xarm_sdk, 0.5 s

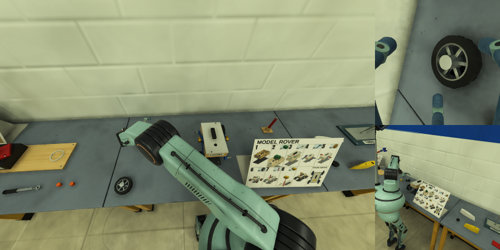R 591 436 66, 72 -20 -66, -64 19 -75, 113, tips 0 -65 147, 56 33 147, -56 33 147. Base. Camera 43 205 767, 62 -4 -78, -7 -100 0
arm.set_servo_cartesian([591.2, 436.0, 66.2, -131.6, 0.5, -105.8])
arm.set_gripper_position(679)
arm.move_thumb(0.0, -64.9, 146.7)
arm.move_index(56.0, 32.7, 146.9)
arm.move_middle(-55.7, 32.6, 146.8)
base.move(0.0, 0.0, 0.0)

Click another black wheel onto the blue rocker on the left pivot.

arm.set_servo_cartesian([613.5, 429.2, 43.5, -131.6, 0.5, -105.3])
arm.move_thumb(0.0, -65.0, 146.7)
arm.move_index(55.5, 32.1, 146.9)
arm.move_middle(-55.8, 32.6, 146.8)
base.move(0.1, 0.1, 0.0)
